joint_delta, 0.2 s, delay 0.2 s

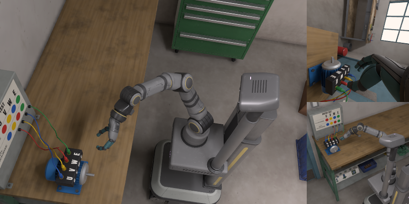R joints 37 35 98 72 -24 53 -77, 496 280 228, 71 21 -67, -29 96 0, 40, tips 13 13 104, 20 66 105, 6 66 105. Torso joints 347. Base. Camera 318 751 1285, -1 -55 -84, -99 -12 9

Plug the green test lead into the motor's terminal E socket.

done
